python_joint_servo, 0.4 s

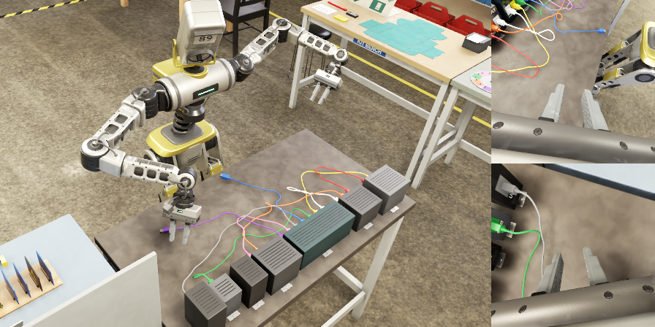R joints 85 66 -95 110 61 -86 105, 454 -368 100, 23 -33 -92, -84 -54 -2, 33. L joints 53 111 -63 93 147 -88 -100, 278 458 227, 13 -70 -71, -98 -17 -1, 29. Torso joints 444. Base. Camera 1287 -929 1289, -54 54 -65, 66 75 8
right.servo_j([1.488, 1.151, -1.661, 1.923, 1.071, -1.506, 1.825])
right.gripper.move(0.033)
left.servo_j([0.931, 1.943, -1.091, 1.625, 2.568, -1.543, -1.745])
left.gripper.move(0.029)
torso.move(0.444)
base.move(0.000, 0.000, 0.000)

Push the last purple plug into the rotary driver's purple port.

right.servo_j([1.417, 1.118, -1.604, 2.051, 1.201, -1.710, 2.451])
left.servo_j([0.931, 1.943, -1.093, 1.626, 2.568, -1.542, -1.746])
